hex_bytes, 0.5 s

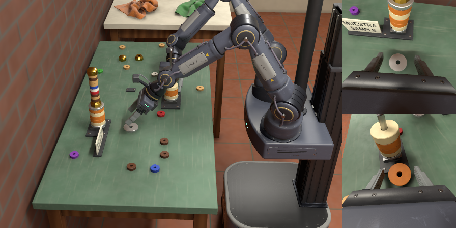R -9 978 1647, -13 61 -78, -98 2 18, 75. L -157 939 1390, -66 75 3, 4 0 100, 77. Base. Camera 1760, 0 56 83, 100 0 0

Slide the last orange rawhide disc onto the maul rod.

7F980380A800800800ACC8008008008008008004D5800800800
